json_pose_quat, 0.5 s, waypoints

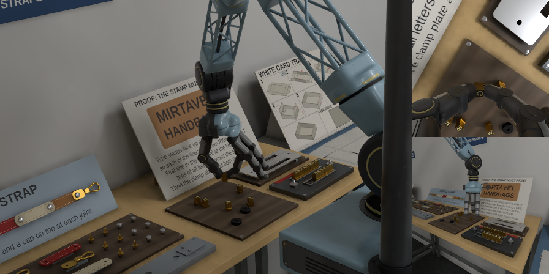R 670 -94 59, -4 -3 -100, -81 -59 5, 6, tips 0 -17 175, 30 107 171, 0 13 178, -30 106 170. Base. Camera -606 1072 809, 71 -61 -35, -67 -74 -6
{"arm": {"position": [0.670, -0.094, 0.059], "rotation": [0.022, 0.891, -0.453, -0.009], "gripper": 0.006, "thumb": [0.000, -0.017, 0.175], "index": [0.030, 0.107, 0.171], "middle": [0.000, 0.013, 0.178], "ring": [-0.030, 0.106, 0.170]}, "base": [0.000, 0.000, 0.000]}

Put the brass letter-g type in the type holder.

{"arm": {"position": [0.608, -0.168, 0.066], "rotation": [0.021, 0.835, -0.549, -0.015], "gripper": 0.000, "thumb": [0.000, -0.007, 0.171], "index": [0.030, 0.097, 0.176], "middle": [0.000, -0.004, 0.170], "ring": [-0.030, 0.096, 0.176]}}
